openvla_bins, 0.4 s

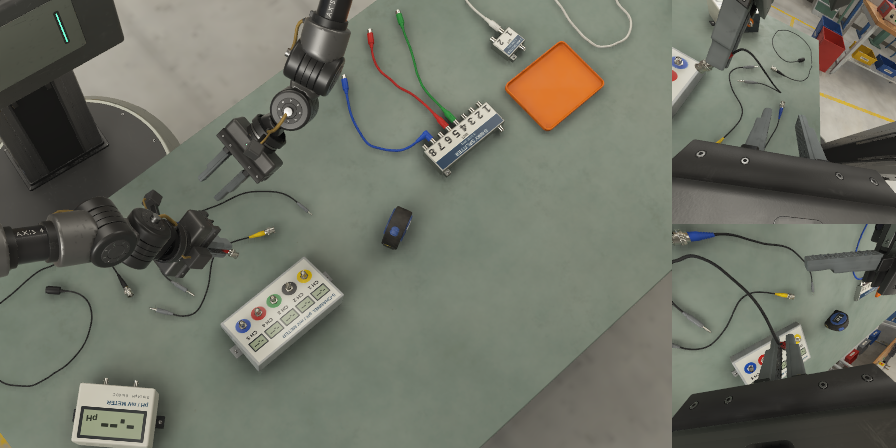R -199 41 1676, 50 9 86, 62 -73 -28, 8. L -217 -70 1716, -71 62 34, -65 -76 4, 34. Camera 1748, 6 -31 -95

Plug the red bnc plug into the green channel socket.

145 141 129 158 136 178 0 128 128 128 128 128 128 79
